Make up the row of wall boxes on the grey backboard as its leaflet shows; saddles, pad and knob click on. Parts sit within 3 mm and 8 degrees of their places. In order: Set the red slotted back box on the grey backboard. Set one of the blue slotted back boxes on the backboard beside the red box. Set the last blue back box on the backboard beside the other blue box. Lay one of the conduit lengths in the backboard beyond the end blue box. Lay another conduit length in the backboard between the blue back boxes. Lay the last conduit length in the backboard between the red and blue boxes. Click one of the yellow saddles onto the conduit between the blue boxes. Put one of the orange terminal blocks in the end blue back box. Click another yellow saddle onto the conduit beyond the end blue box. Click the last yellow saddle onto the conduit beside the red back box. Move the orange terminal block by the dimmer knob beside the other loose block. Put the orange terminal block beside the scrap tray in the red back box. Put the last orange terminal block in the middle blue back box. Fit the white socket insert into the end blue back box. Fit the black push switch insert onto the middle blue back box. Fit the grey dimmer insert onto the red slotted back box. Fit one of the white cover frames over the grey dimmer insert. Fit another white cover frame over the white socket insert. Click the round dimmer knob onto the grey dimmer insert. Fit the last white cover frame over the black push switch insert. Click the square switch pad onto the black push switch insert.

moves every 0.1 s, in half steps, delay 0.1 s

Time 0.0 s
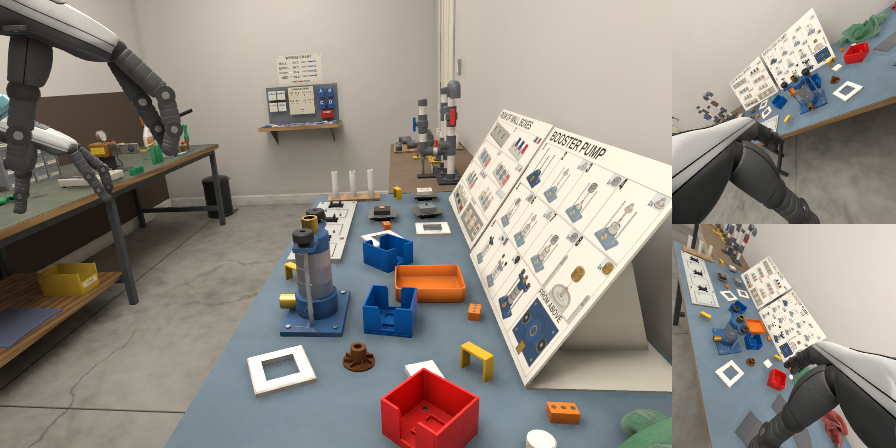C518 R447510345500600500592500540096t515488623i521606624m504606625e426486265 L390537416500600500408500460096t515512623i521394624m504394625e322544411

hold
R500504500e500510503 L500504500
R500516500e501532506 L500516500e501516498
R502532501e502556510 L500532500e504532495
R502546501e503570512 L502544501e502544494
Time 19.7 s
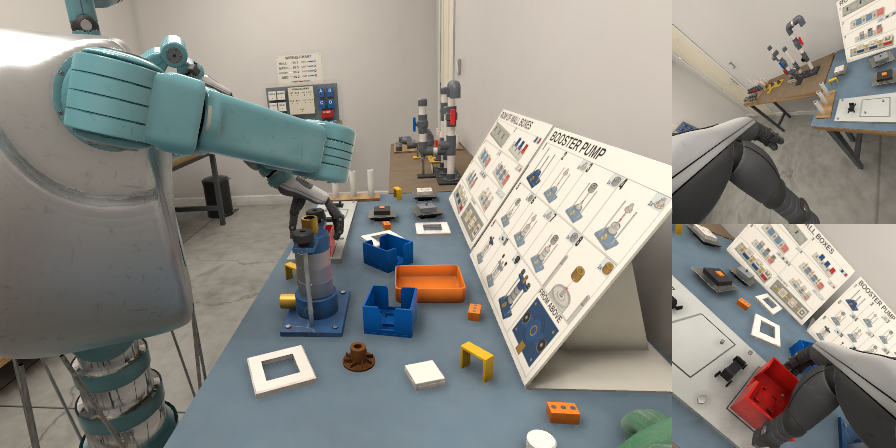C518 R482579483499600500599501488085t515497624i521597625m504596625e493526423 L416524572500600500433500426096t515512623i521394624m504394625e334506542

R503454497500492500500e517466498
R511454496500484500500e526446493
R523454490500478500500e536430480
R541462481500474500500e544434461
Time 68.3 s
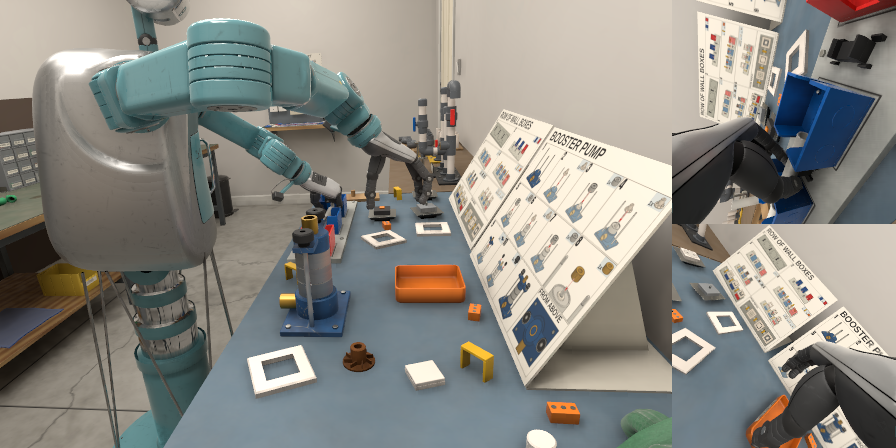C518 R525557453500600500598500522085t515497624i521597625m504596625e470495382 L490585539507583555401500513011t516472624i516437626m506455563e442544586

Lt500504500i499494499
Lt500502500m500502508
Li499499500m500501507
L500488500m500500506
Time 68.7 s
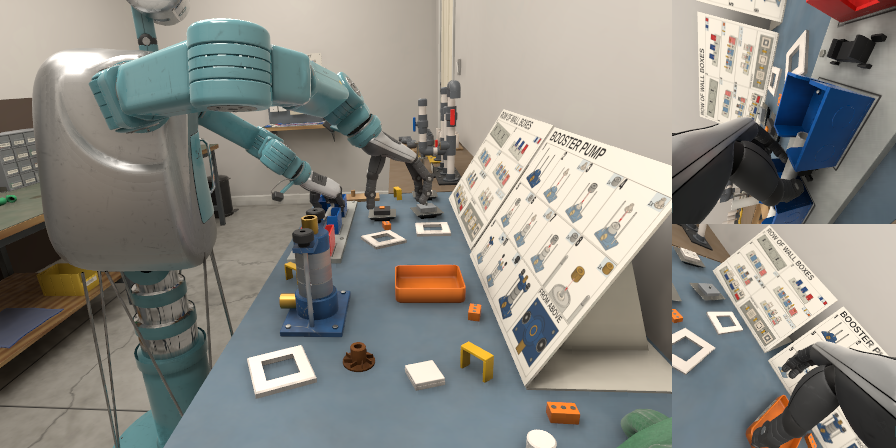C518 R525557453500600500598500522085t515497624i521597625m504596625e470495382 L490585539507583555401500513016t516476624i515431625m506458570e442544586

L500470500
L500458500498500499500t500501500i500499500
L499458502496500499500m500499502
L501458508490496500500
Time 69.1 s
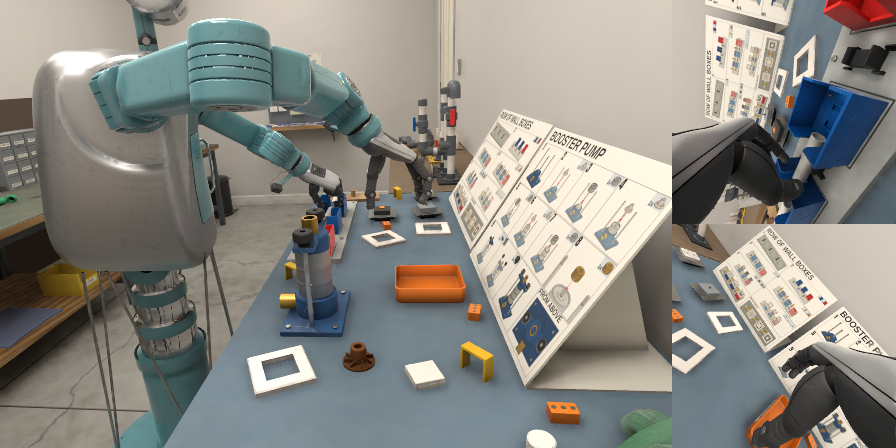C518 R525557453500600500598500522085t515497624i521597625m504596625e470495382 L490578539508584554401501513017t515476624i515430625m506457573e443542587

L500456516483494499500e495482529
L501460531475492496500
L498470550471492495500
L496484569467492496500
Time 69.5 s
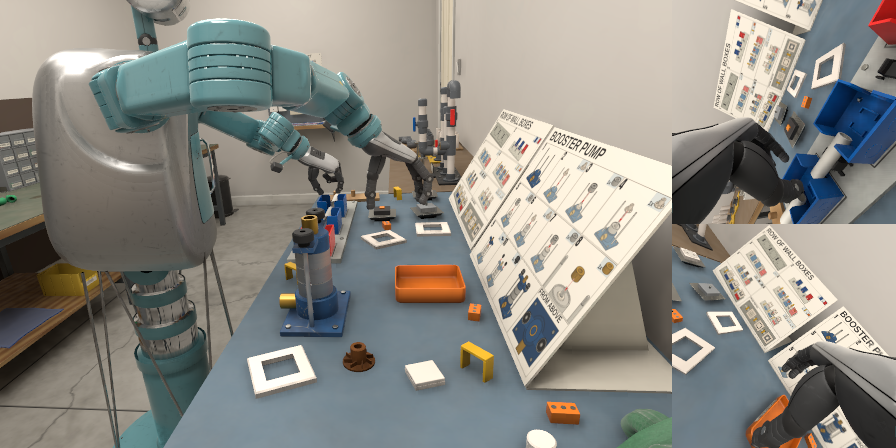C518 R525557453500600500598500522085t515497624i521597625m504596625e470495382 L490571543508590542400504508018t515476624i515430625m506456574e442539592

L499496578464490497500
L498502583463490496500
L496504582464490494500
L498504583464490494500e401460569
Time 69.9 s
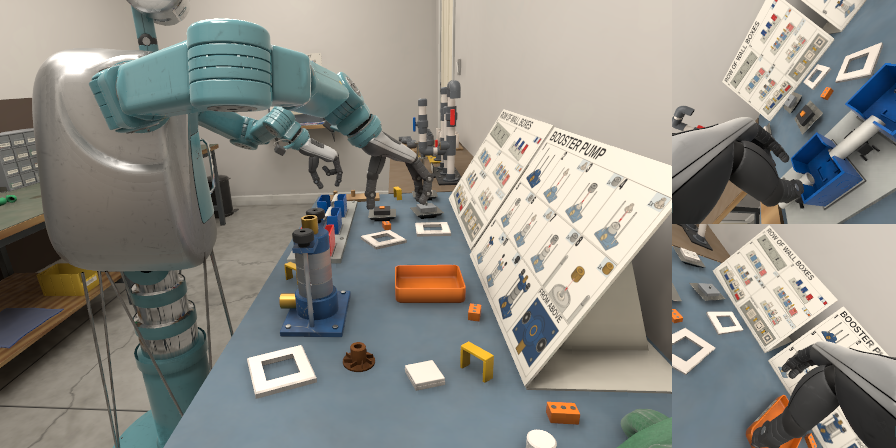C518 R525557453500600500598500522085t515497624i521597625m504596625e470495382 L489570560509598515400509499018t515476624i515430625m506456574e419535613

L500506582463490496500e405452557
L506506582463490496500e415452545
L511504578463490496500e428456532
L520506578462490493500e444462522
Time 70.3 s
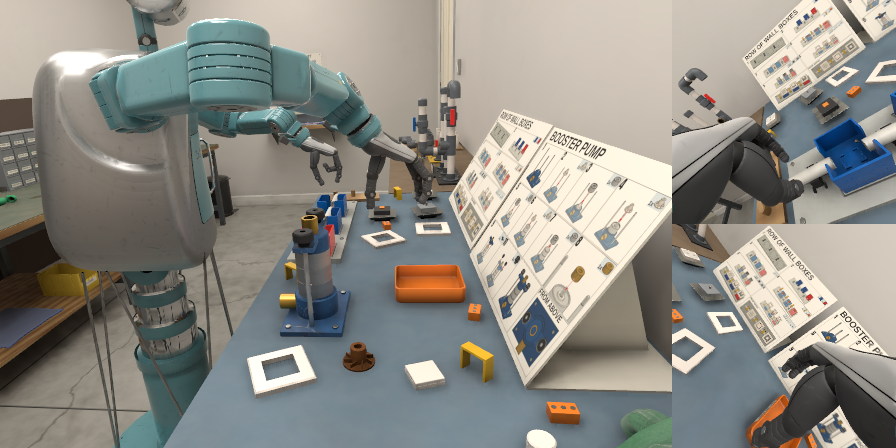C518 R525557453500600500598500522085t515497624i521597625m504596625e470495382 L491571577511599489401510489018t515476624i515430625m506456574e402525623

L525506577462490493500
L532506575464490494500
L539506570463488496500
L543506568463488496500
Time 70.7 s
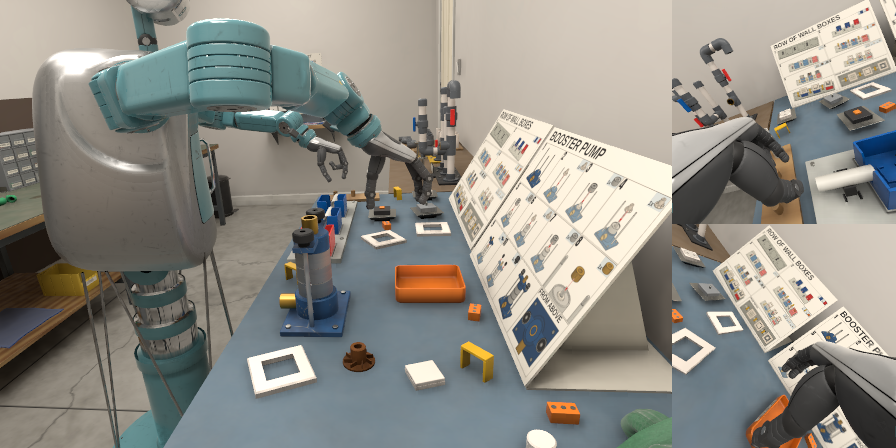C518 R525557453500600500598500522085t515497624i521597625m504596625e470495382 L497572591517592464403510478018t515476624i515430625m506456574e396521625

L545506565464490494500
L547506563462490493500
L550508563462488493500
L547510556465490495500
